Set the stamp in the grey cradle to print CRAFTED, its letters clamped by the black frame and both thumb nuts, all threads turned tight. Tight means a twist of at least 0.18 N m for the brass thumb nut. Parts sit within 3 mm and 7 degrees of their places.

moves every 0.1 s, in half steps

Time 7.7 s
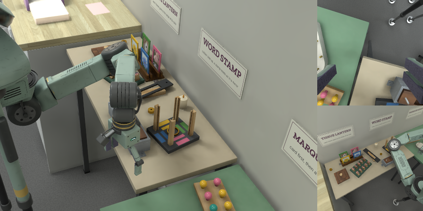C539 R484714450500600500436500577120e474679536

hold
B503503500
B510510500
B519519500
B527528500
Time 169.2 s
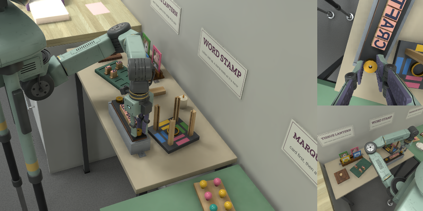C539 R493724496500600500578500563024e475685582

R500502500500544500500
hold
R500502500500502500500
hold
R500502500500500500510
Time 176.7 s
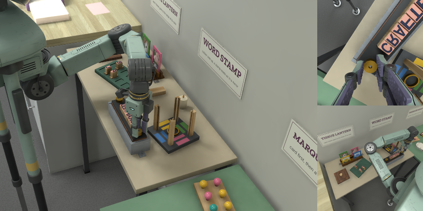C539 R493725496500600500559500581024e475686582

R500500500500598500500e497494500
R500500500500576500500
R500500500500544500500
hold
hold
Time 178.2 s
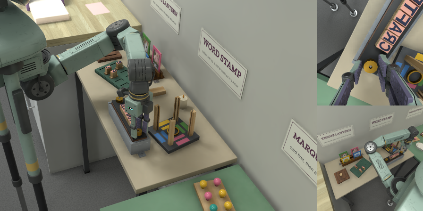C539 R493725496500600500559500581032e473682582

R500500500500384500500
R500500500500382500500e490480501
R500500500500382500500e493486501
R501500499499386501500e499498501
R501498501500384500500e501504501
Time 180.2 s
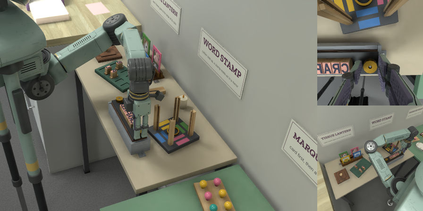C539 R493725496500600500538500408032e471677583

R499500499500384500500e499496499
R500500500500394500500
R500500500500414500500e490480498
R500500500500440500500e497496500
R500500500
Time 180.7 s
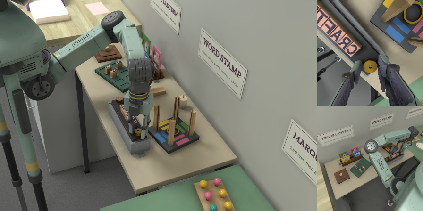C539 R493725496500600500595500470032e469674583

R500500500500492500500
hold
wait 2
R500500500500502500483
hold
hold
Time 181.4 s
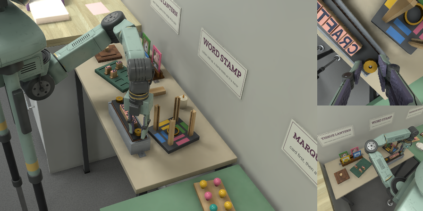C539 R493725496500600500595500470032e469674583

hold
hold
hold
hold
hold
hold
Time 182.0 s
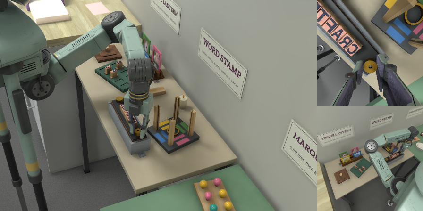C539 R493725496500600500595500470025e469674583

hold
hold
hold
R500500500500514500500
R500500500500540500500
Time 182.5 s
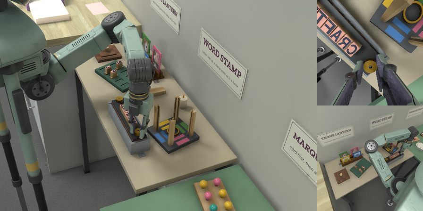C539 R493725496500600500593500463024e470674583

R500500500500570500500
R500500500500596500500e521544499
R500500500500610500500
R500500500500616500500
R500500500500616500500e509520497
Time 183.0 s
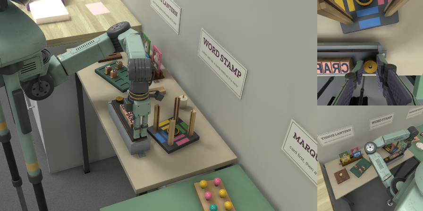C539 R493725496500600500528500404024e474684582

R500500500500618500500e506512497
R501500499500614500500e500498500
R501500499500616500500e501502499
R501500499500618500500e497494500
R501500499500616500500e500498497
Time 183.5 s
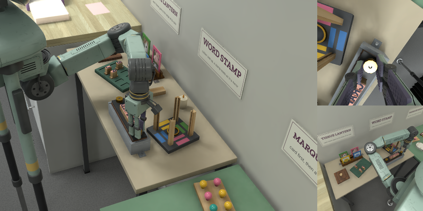C539 R493725496500600500432500427024e475685582

R501500499500616500500e497492500
R501500499500616500500e501502499
R500500497500616500500e503504497
R500500497500618500500e501502499
R499500499500616500500e500500500
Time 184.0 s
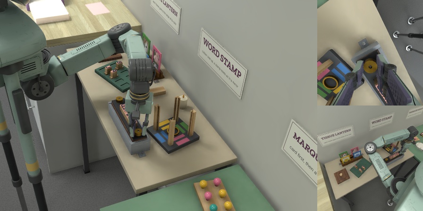C539 R493725496500600500403500523024e475685582

R499500499500616500500e500498500
R499500499500614500500e500498500
R499500499500616500500e499498501
R499500499500618500500e499498501
R499500499500616500500e499498501
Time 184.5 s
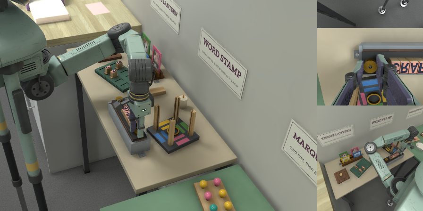C539 R493725496500600500461500592024e475685582

R499500499500614500500e503508500
R500500500500618500500e500502500
R500500500500614500500e501504501
R500500500500614500500e497494503
R500500500500608500500
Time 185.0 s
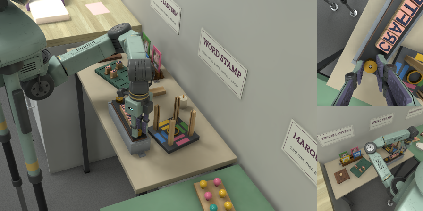C539 R493725496500600500559500581024e475685582

R500500500500588500500
R500500500500562500500
R500500500500530500500
hold
hold
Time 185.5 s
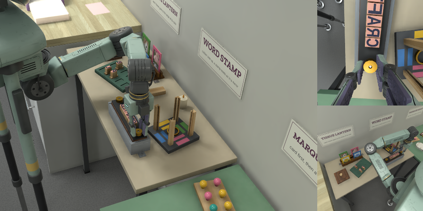C539 R493725496500600500589500546024e476688581

R500500500500500500510
R500500500500500500508
hold
hold
R500500500500494500500
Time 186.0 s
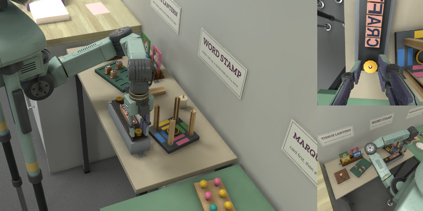C539 R493725496500600500589500546033e476688581

R500500500500474500500e494484503
R500500500500448500500
R500500500500422500500
R500500500500404500500
R500500500499394501500
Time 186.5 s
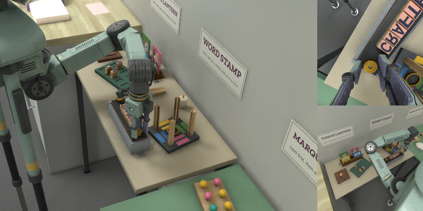C539 R493725496500600500554499584033e474682582

R500498500499390501500
R500500500500392500500e486474502
R500500500500394500500e492484500
R500500500500394500500e500500500
R500498500500392500500e500500500
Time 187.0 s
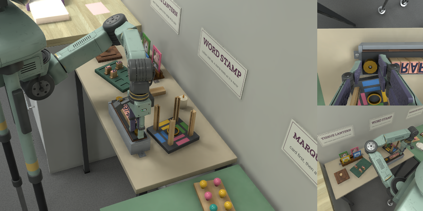C539 R493725496500600500453500588032e471676583

R500500500500392500500e503506500
R500500500500392500500e499498501
R500500500500392500500e500500500
R500500500500392500500e499498501
R500500500500392500500e501504501
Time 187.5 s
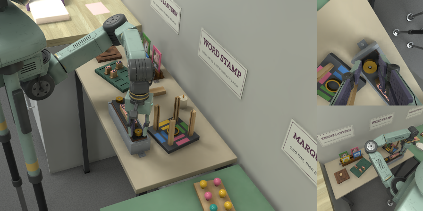C539 R493725496500600500401500511032e471677583

R501500501500394500500e499498501
R500500500500392500500e501504501
R500500500500394500500e500500500
R500500500500392500500e500502500
R500500500500392500500e499498501
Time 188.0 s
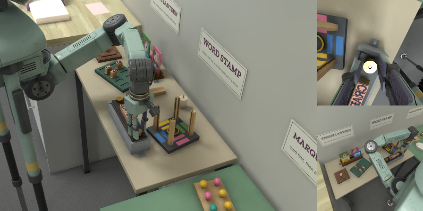C539 R493725496500600500428500431032e471677583

R500500500500392500500e501502501
R500500500500392500500e500498500
R500502500500394500500e500502500
R500500500500396500500e500500500
R500500500500410500500e497494500
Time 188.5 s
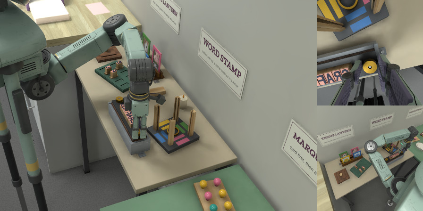C539 R493725496500600500523500403032e471677583

R500500500500430500500e504508499
R499500501500460500500
Re506512500
hold
hold
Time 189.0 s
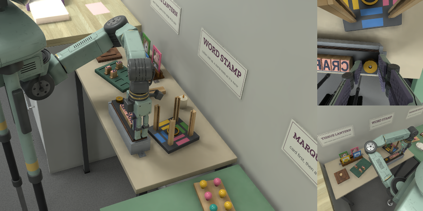C539 R493725496500600500546500411033e472678583

R500500500500500500483
hold
hold
hold
hold
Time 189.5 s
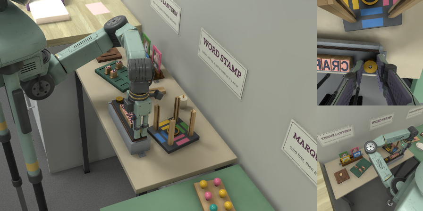C539 R493725496500600500546500411025e472678583

hold
R500500500500504500500
R500500500500526500500
R500500500500552500500
R501500499500578500500
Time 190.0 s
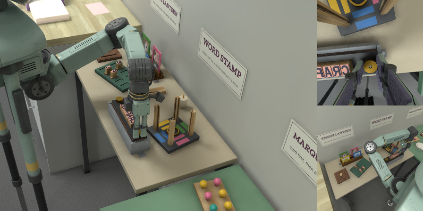C539 R493725496500600500523500403024e472680583

R501500499500598500500
R500500500500606500500e510522496
R500500500500606500500e504508496
R500500500500606500500e500498497
R501500499500608500500e500498500
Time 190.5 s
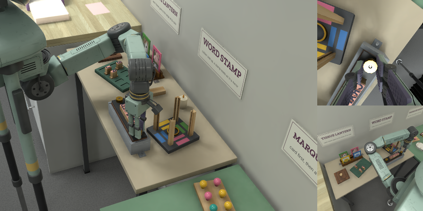C539 R493725496500600500435500424024e474685582

R500500497500606500500e503504497
R500500497500608500500e500498500
R499500499500608500500
R499500499500606500500e499498501
R500500497500608500500e500502500
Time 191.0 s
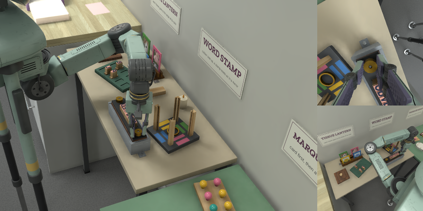C539 R493725496500600500401500511024e475685582

R500500497500606500500e499496501
R500500497500606500500e500500500
R499500499500608500500e503506500
R500500500500608500500e499498501
R500500500500610500500e499498501
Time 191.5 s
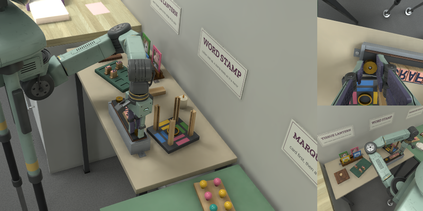C539 R493725496500600500451500587024e475685582

R503500500499608499500e496494504
R503500500500606500500
R501500499500594500500e500500500
R500500500500574500500e496490501
R500500500499542499500
